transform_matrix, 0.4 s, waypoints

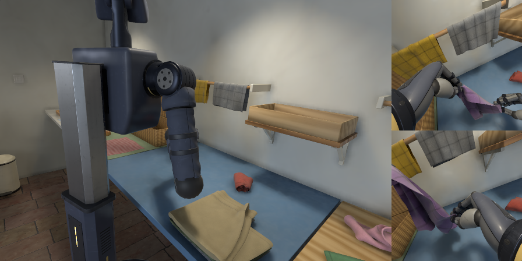R 447 -39 210, 67 59 -46, 72 -68 17, 0, tips 16 38 125, 23 51 126, 5 49 125, -12 47 121, -28 49 109. L 521 48 386, 4 -34 -94, -94 30 -15, 0, tips 13 -38 125, 20 -49 125, 4 -49 126, -12 -47 122, -28 -49 109. Base. Camera -486 -649 556, 82 50 -27, 53 -84 5
right matrix: 0.212 0.716 0.665 0.447 0.444 -0.677 0.587 -0.039 0.870 0.171 -0.461 0.210; gripper: 0.000; thumb: 0.016 0.038 0.125; index: 0.023 0.051 0.126; middle: 0.005 0.049 0.125; ring: -0.012 0.047 0.121; little: -0.028 0.049 0.109
left matrix: -0.337 -0.941 0.044 0.521 -0.890 0.303 -0.340 0.048 0.306 -0.154 -0.939 0.386; gripper: 0.000; thumb: 0.013 -0.038 0.125; index: 0.020 -0.049 0.125; middle: 0.004 -0.049 0.126; ring: -0.012 -0.047 0.122; little: -0.028 -0.049 0.109
base: 0.000 0.000 0.000

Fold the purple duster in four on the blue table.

right matrix: 0.161 0.802 0.575 0.445 0.641 -0.528 0.557 -0.064 0.751 0.279 -0.599 0.217; thumb: 0.018 0.062 0.115; index: 0.020 0.037 0.120; middle: 0.005 0.044 0.123; little: -0.028 0.050 0.109
left matrix: -0.348 -0.936 0.050 0.521 -0.902 0.319 -0.291 0.056 0.257 -0.147 -0.955 0.364; thumb: 0.017 -0.061 0.116; index: 0.019 -0.036 0.120; middle: 0.005 -0.043 0.123
